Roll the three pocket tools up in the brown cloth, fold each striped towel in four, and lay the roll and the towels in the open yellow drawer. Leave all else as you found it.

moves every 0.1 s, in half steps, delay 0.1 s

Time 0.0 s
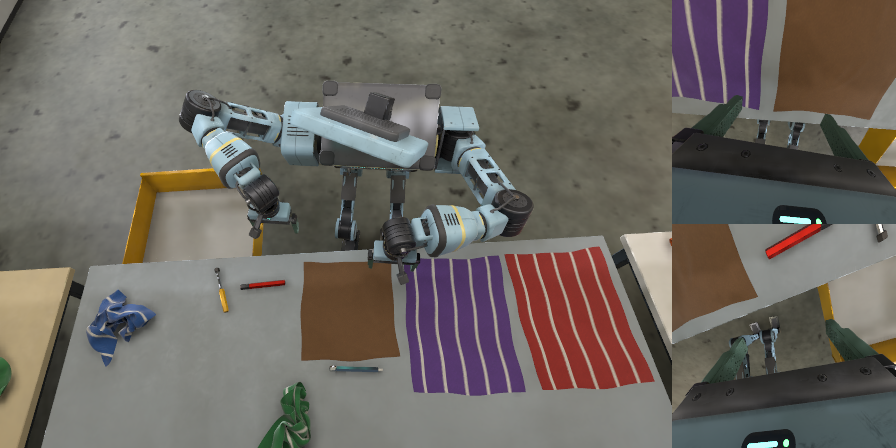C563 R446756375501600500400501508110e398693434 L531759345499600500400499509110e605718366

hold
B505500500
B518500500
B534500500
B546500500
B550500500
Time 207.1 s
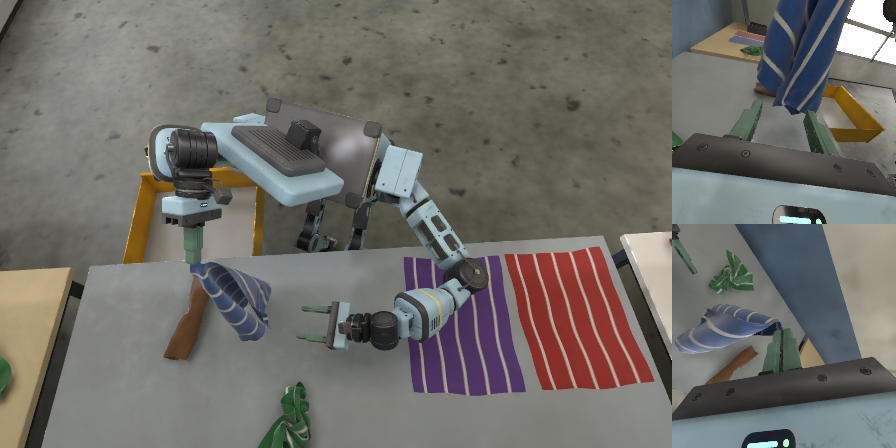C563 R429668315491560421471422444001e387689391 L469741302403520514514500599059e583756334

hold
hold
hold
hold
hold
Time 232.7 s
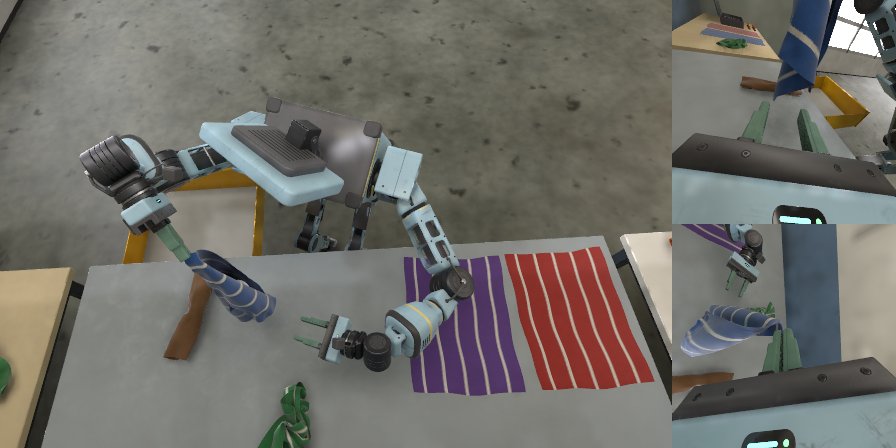C563 R427665316550561439520423439001e382696388 L466750301407518533534500594040e572763331

L486508527503514508500
L486508530503514508500
L485510533504514507500e487512499
L485508533504514507500
L486508530503514508497
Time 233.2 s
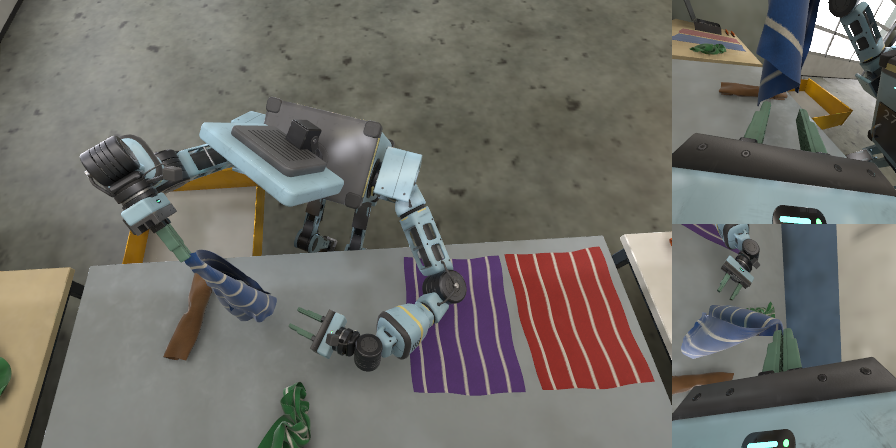C563 R427665316550561439520423439001e382696388 L462752308411511545545499589037e569768330

L488506526503514508500
L491504520504512507500
L494502513502508503500e484516501
hold
hold
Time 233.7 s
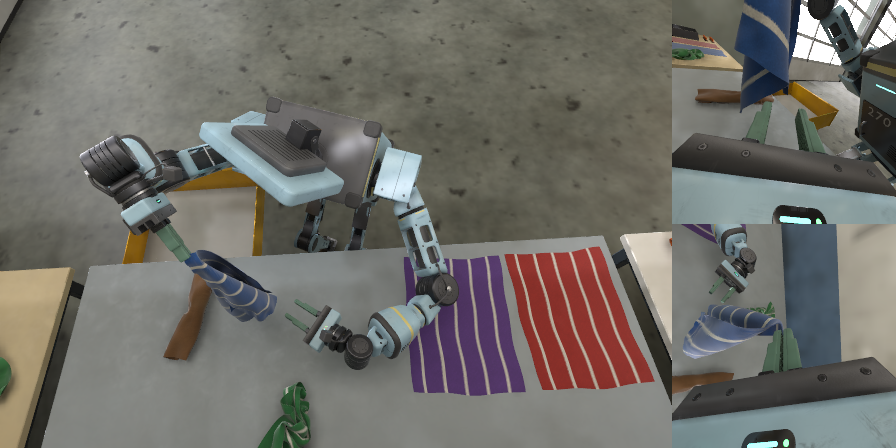C563 R427665316550561439520423439001e382696388 L460753314416505554554500584034e564772330

hold
hold
L494500509500500500497
L487502517
L481504526500500500496
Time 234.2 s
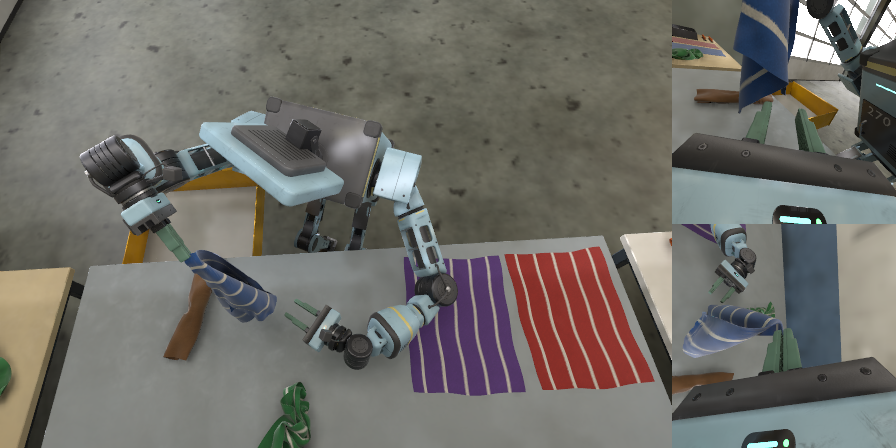C563 R427665316550561439520423439001e382696388 L459753315416505554554500584031e564772330

L478502528500500500495
L477502527
L477502524
L476502522
L475500520e491498496
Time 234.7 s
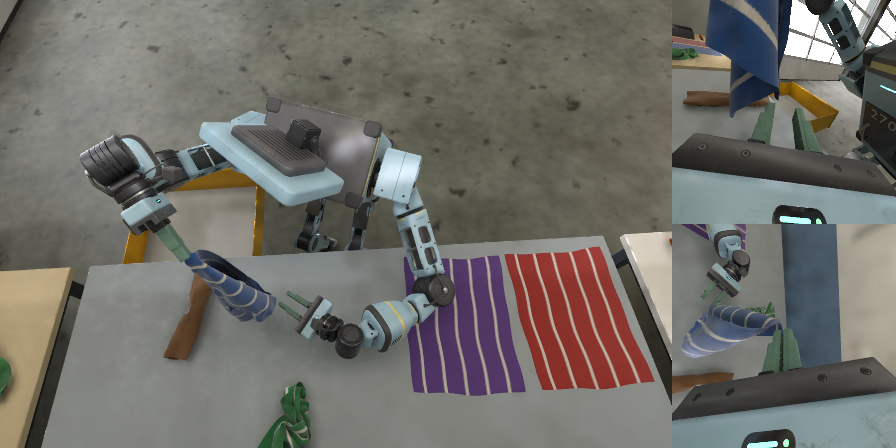C563 R427665316550561439520423439001e382696388 L453754322416505554554500584026e562774330

L474500519
L474500519
L475502516
L475502513
L477500512
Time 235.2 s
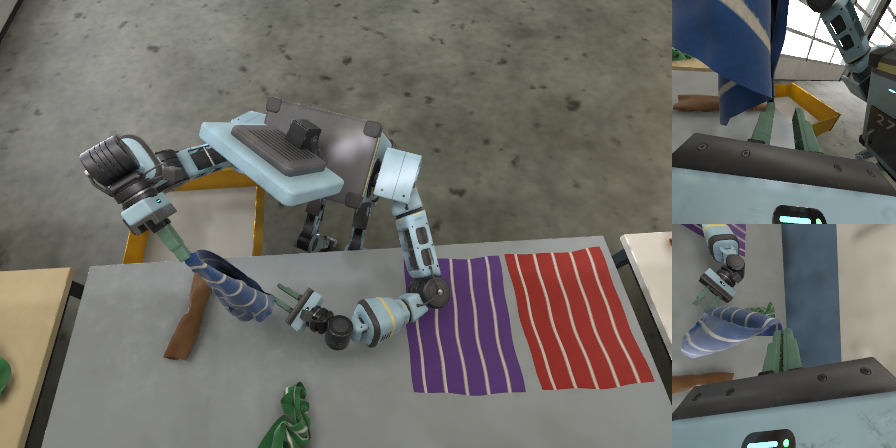C563 R427665316550561439520423439001e382696388 L446754327416505554554500584026e558774329

L483500511
L490500506
hold
hold
hold
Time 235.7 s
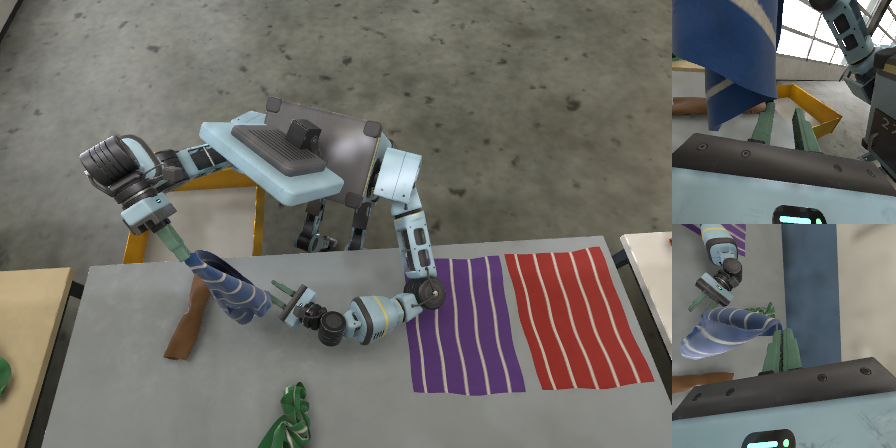C563 R427665316550561439520423439001e382696388 L443754329416505554554500584026e556775329

hold
hold
hold
hold
hold
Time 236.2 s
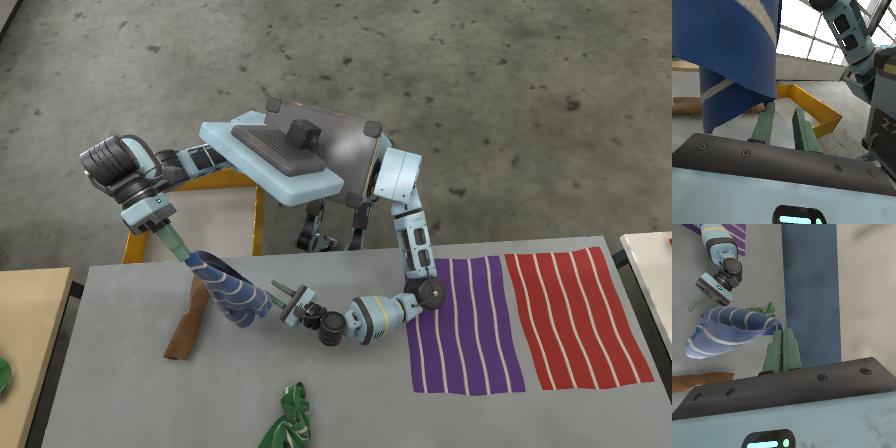C563 R427665316550561439520423439001e382696388 L443754329416505554554500584026e556775329

hold
hold
hold
hold
hold
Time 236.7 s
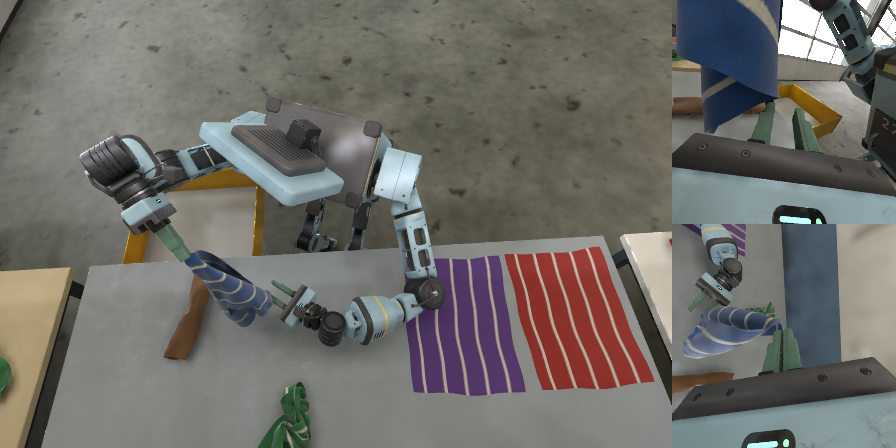C563 R427665316550561439520423439001e382696388 L443754329416505554554500584026e556775329

hold
hold
hold
hold
hold
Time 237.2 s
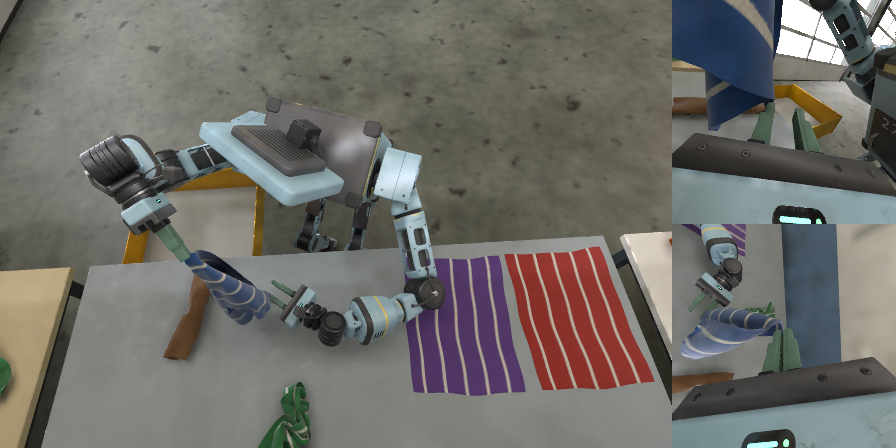C563 R427665316550561439520423439001e382696388 L443754329416505554554500584026e556775329

hold
hold
L502500499
L507500493
L515500486
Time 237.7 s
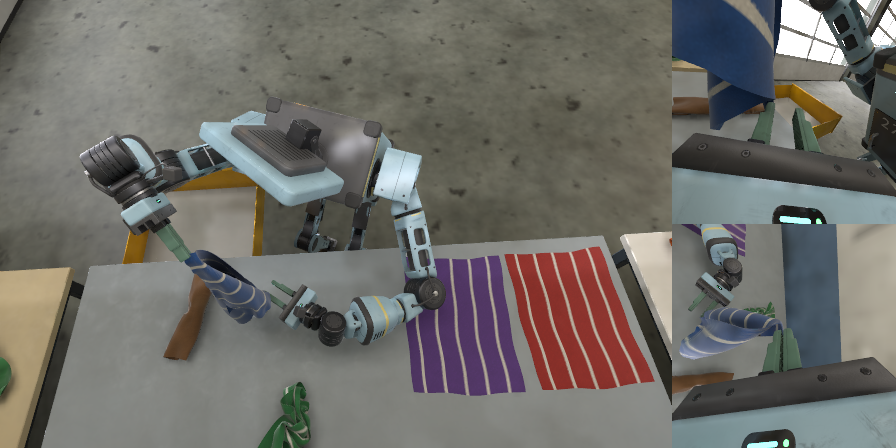C563 R427665316550561439520423439001e382696388 L444754328416505554554500584026e557775329

L522502479e514494500
L526502477
L526500477
L525500480500500500503
L518502484500500500503
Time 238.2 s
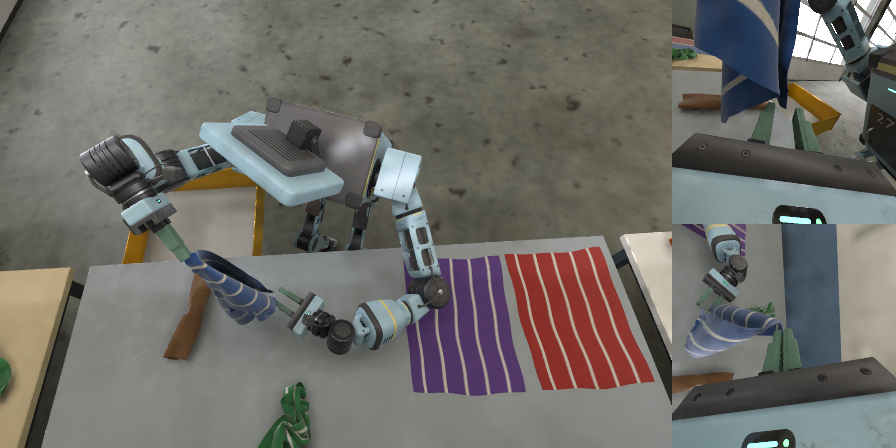C563 R427665316550561439520423439001e382696388 L450754322416505554554500584028e560774330

L512500490
L506500494
hold
hold
hold
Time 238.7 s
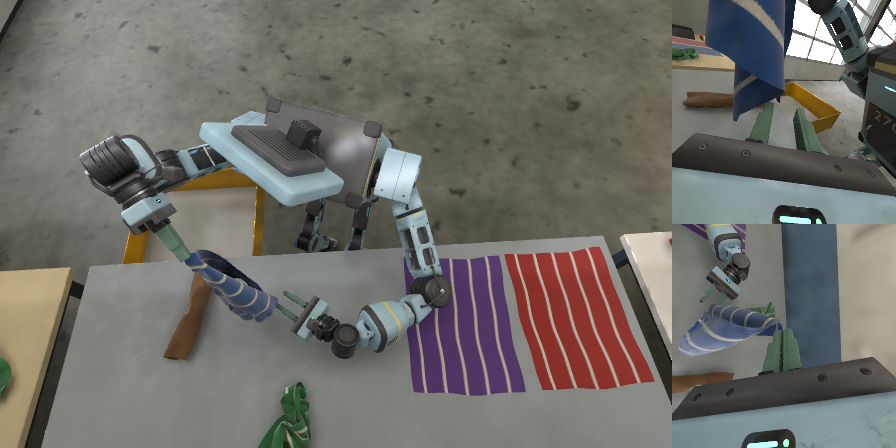C563 R427665316550561439520423439001e382696388 L452754321416505554554500584029e561774330

hold
hold
hold
hold
hold
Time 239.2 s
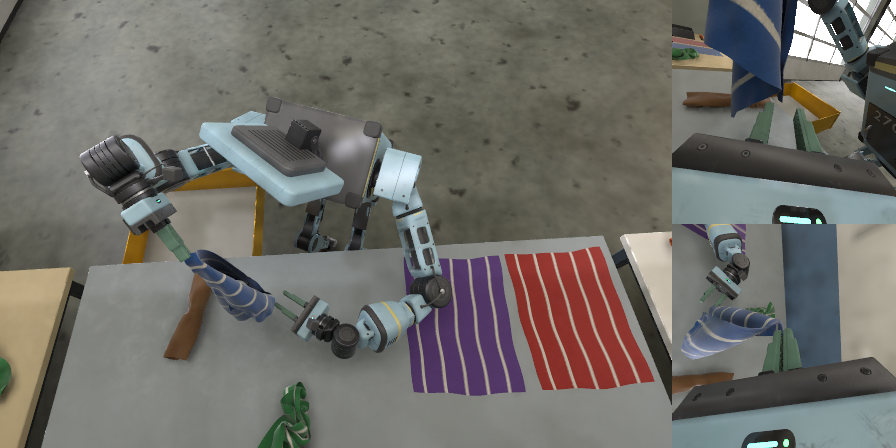C563 R427665316550561439520423439001e382696388 L452754321416505554554500584029e561774330

hold
hold
hold
hold
hold
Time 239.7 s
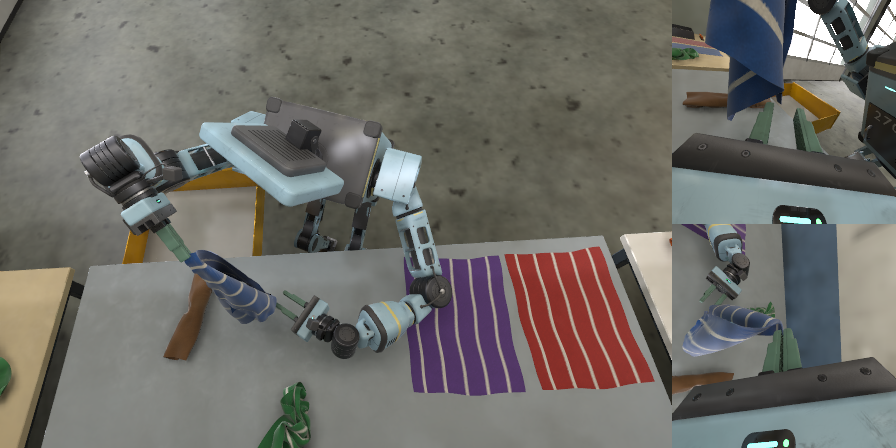C563 R427665316550561439520423439001e382696388 L452754321416505554554500584029e561774330

hold
hold
hold
hold
hold
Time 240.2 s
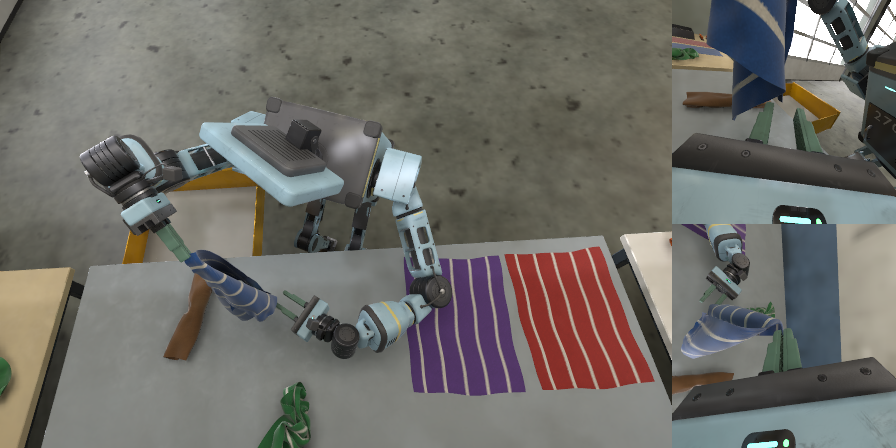C563 R427665316550561439520423439001e382696388 L452754321416505554554500584029e561774330

hold
hold
hold
hold
hold
hold
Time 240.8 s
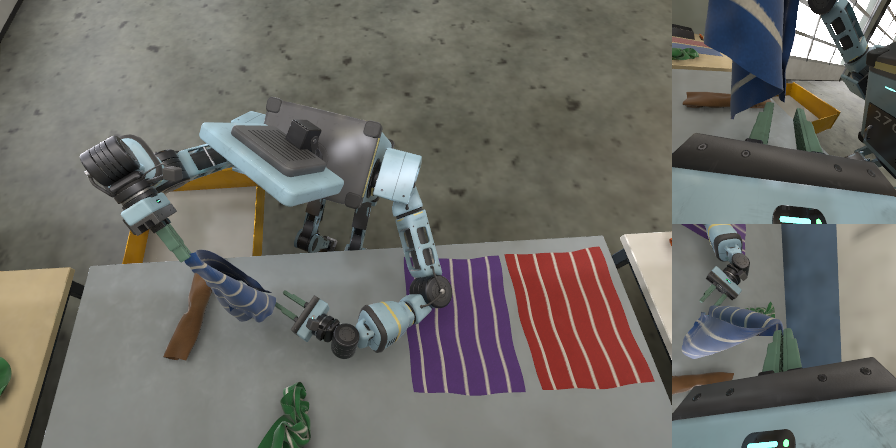C563 R427665316550561439520423439001e382696388 L452754321416505554554500584029e561774330

hold
hold
hold
hold
hold
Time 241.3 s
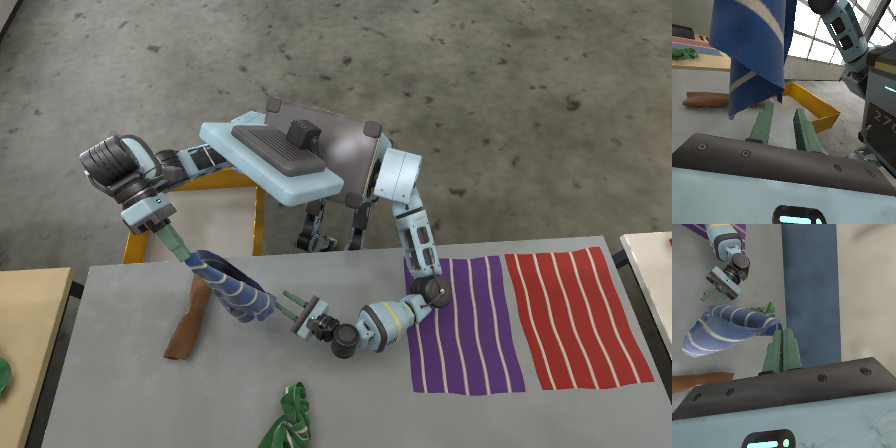C563 R427665316550561439520423439001e382696388 L452754321416505554554500584029e561774330

hold
hold
hold
hold
hold
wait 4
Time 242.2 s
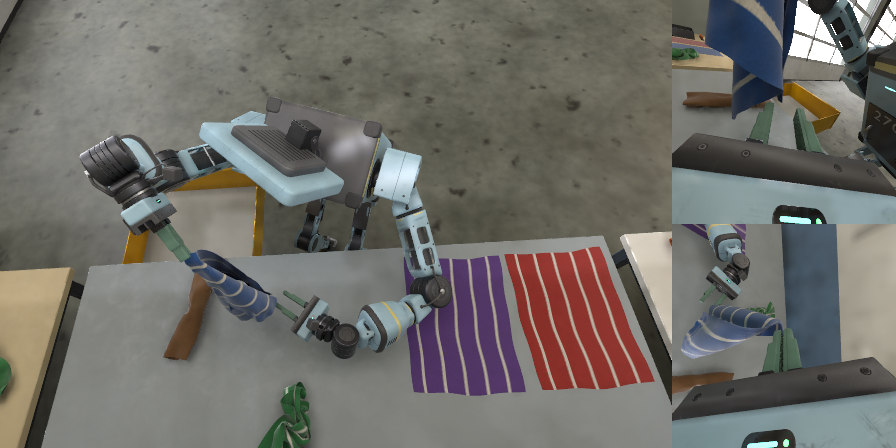C563 R427665316550561439520423439001e382696388 L452754321416505554554500584029e561774330

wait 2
L496500500
L492500503
L488500503
L486500504
L485500507
L484500508
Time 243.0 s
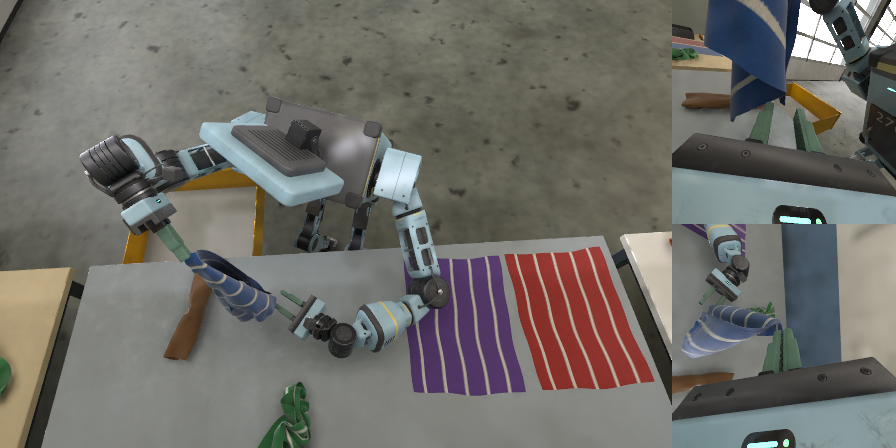C563 R427665316550561439520423439001e382696388 L449754321416505554554500584029e559774329

L482500509
L481500512e491496496
L481498514e491496496
L481498514e491498496
Re497492507 L484500512
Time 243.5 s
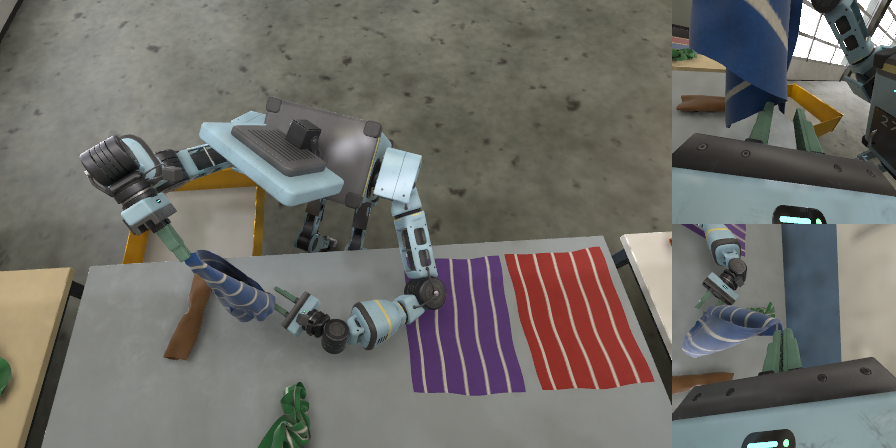C563 R427665316550561439520423439001e382696388 L444754325416505554554500584029e556774329

L488500507
L493500504
hold
hold
hold
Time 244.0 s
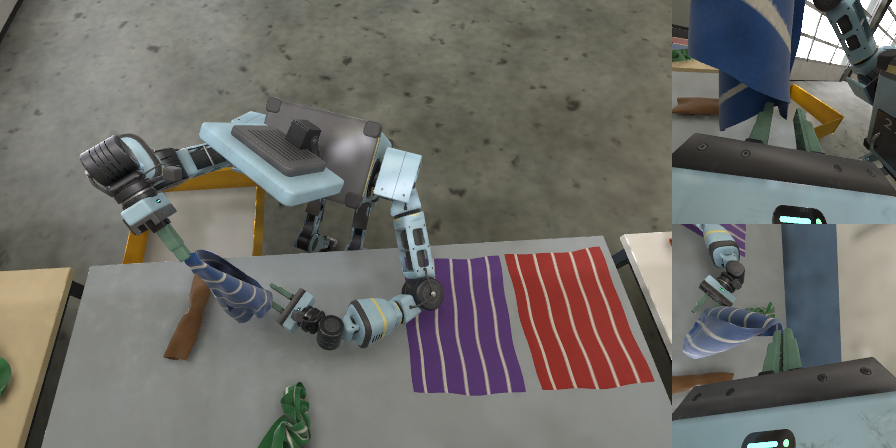C563 R427665316550561439520423439001e381696389 L442754326416505554554500584029e555774328

hold
hold
hold
hold
hold
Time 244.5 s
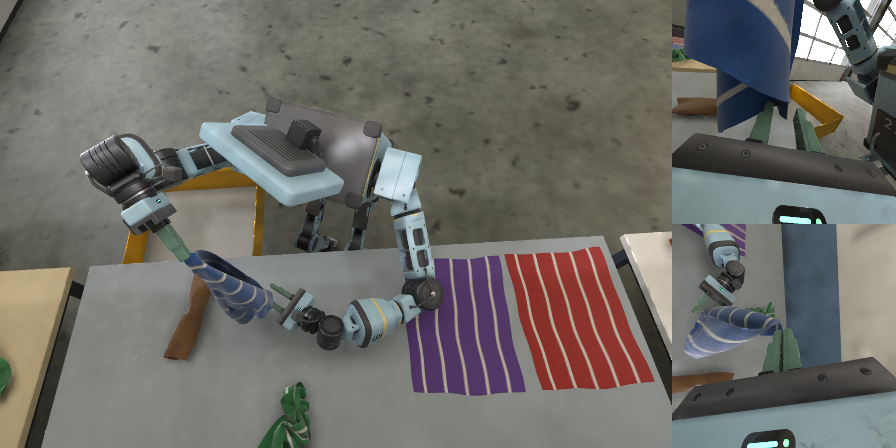C563 R427665316550561439520423439001e381696389 L442754326416505554554500584029e555774328

hold
L500500500500500500493
hold
L498500501
hold
L498500501500500500492
L500498500
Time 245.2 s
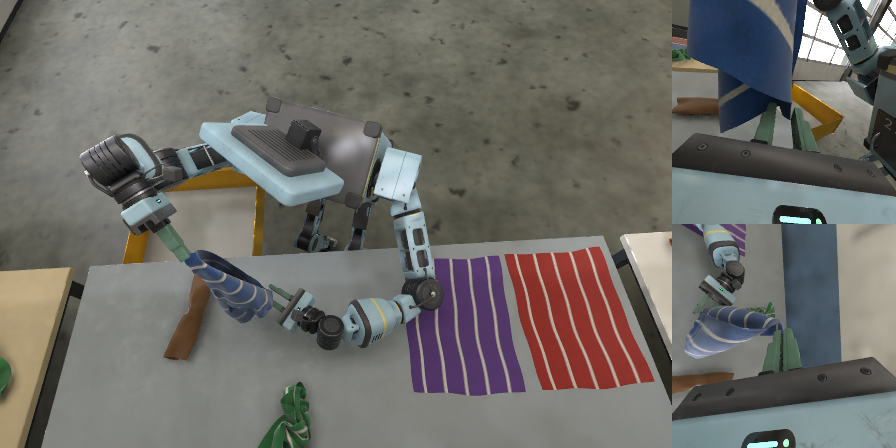C563 R427665316550561439520423439001e381696389 L442754326416505554554500584014e555774328

L500498500500500500493
L498498501500500500493
L498498501500500500504
hold
L500500500500500500495
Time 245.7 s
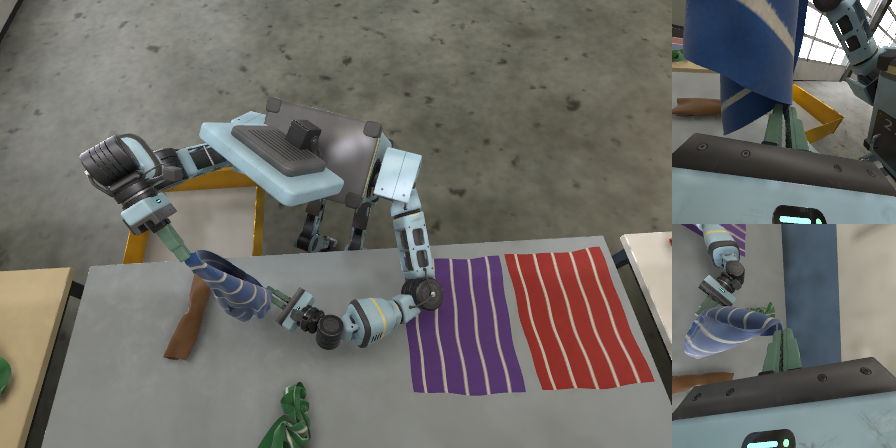C563 R427665316550561439520423439001e381696389 L441754326416505554554500584007e554774328

hold
hold
hold
hold
hold
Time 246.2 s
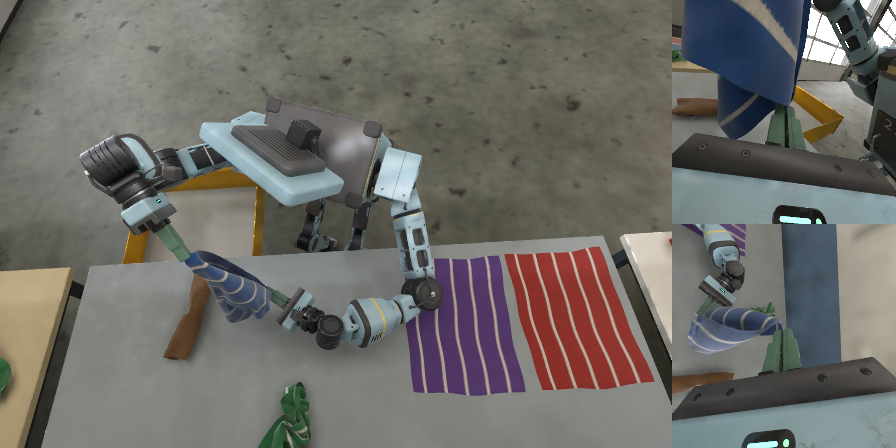C563 R427665316550561439520423439001e381696389 L441754326416505554554500584002e554774328

hold
hold
hold
hold
hold
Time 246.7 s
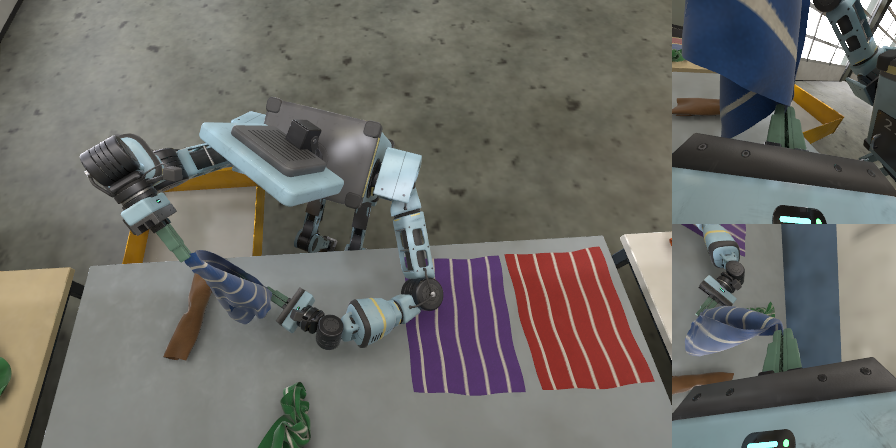C563 R427665316550561439520423439001e381696389 L441754326416505554554500584002e554774328

hold
hold
hold
hold
hold
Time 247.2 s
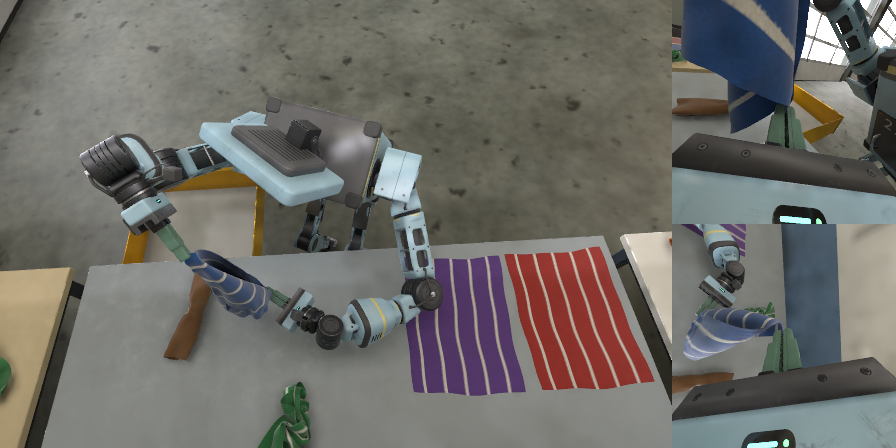C563 R427665316550561439520423439001e381696389 L441754326416505554554500584002e554774328

hold
hold
hold
hold
hold
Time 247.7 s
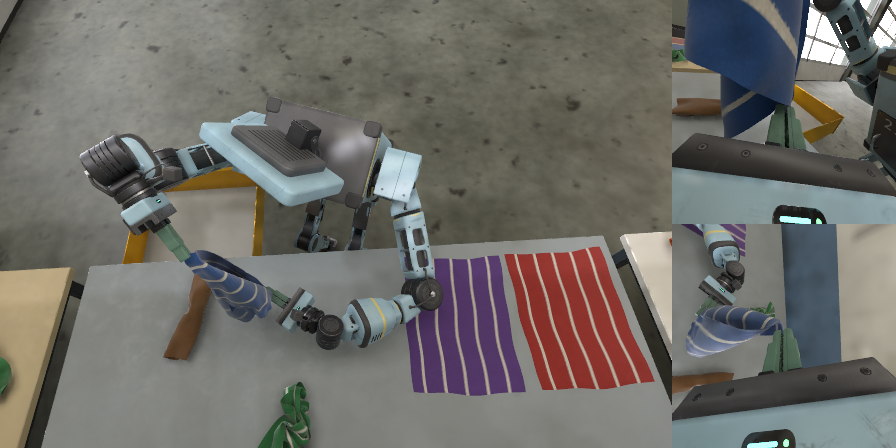C563 R427665316550561439520423439001e381696389 L441754326416505554554500584002e554774328

hold
hold
hold
hold
hold
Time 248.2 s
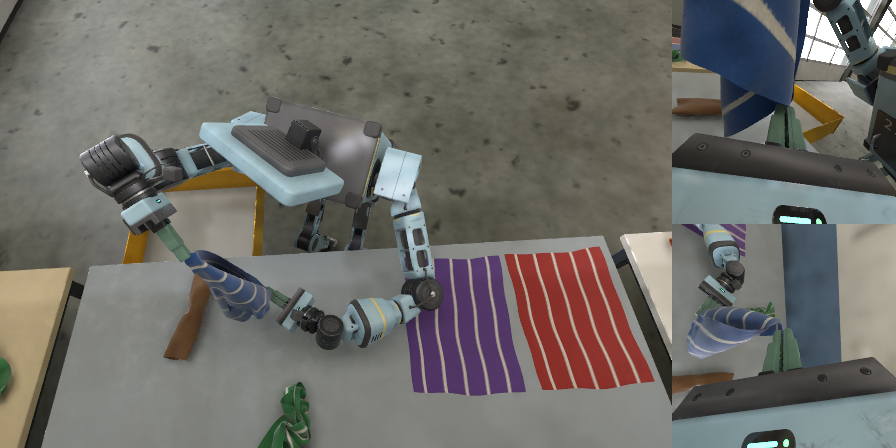C563 R427665316550561439520423439001e381696389 L441754326416505554554500584002e554774328

hold
hold
hold
hold
hold
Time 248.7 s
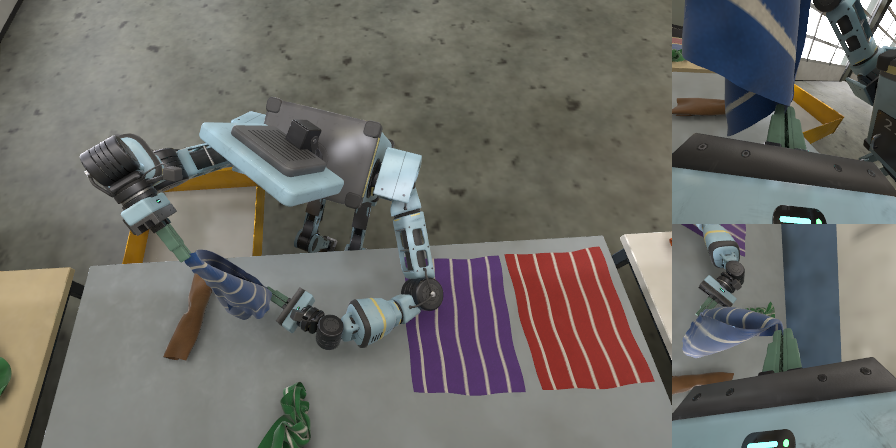C563 R427665316550561439520423439001e381696389 L441754326416505554554500584002e554774328

R495500503504506502500 L514492482495496492500
R488498507508512502500 L532482464488494484500
R485498514511514503500 L543472452484492482500
R482500513511516503500 L546472450485492483500
R479502511511516503500 L547470454486492481500e532442494
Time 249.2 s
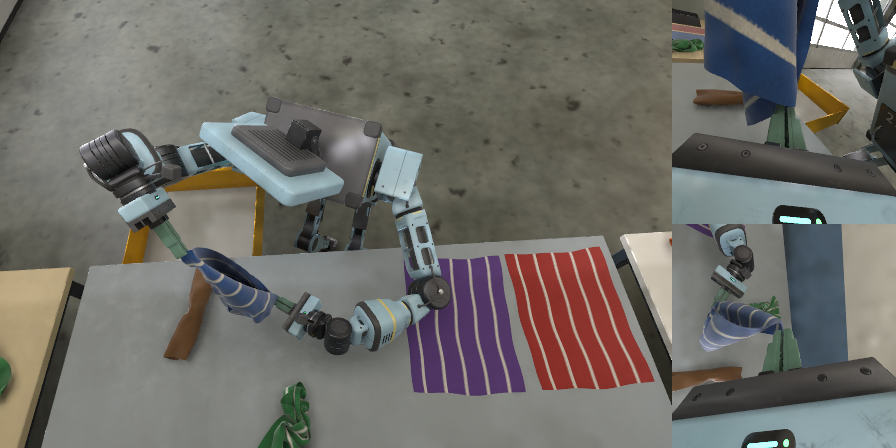C563 R424664318543566439515428432001e382693391 L449749317415520548550503587002e560764326

R478502509511516503500 L543468463486490481500e530440495
R478504509510516501500 L541466472484490482500e527444497
R476506510510516501500 L540468477483492480500e521448499
R472510508511516503500 L539464480484492479500e520448502
R471510506511516503500 L539464480486490481500e518448503
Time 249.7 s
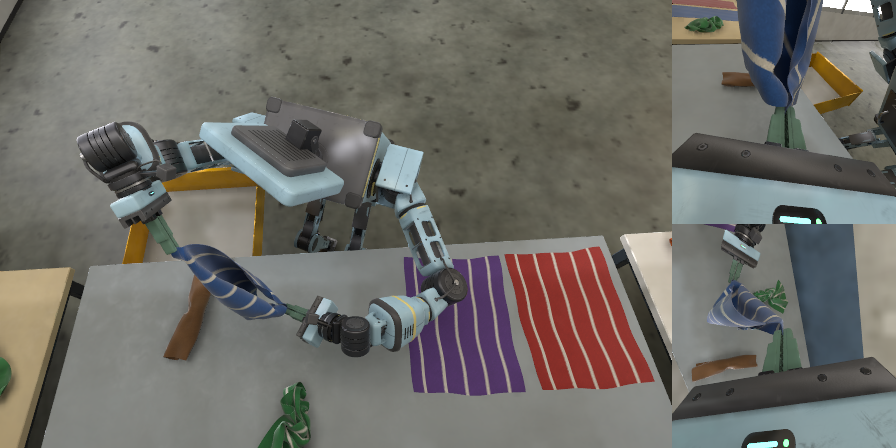C563 R417666320532573440505435424001e382691393 L461740310417542537543507590002e567749326

R473512505511516503500 L538464481484490482500
R474514507511516503500 L536464482484492482500
R475516506513516501500 L533464482484492479500
R477516505513516501500 L530464481484492479500
R481520503510516501500 L529464482483492480500
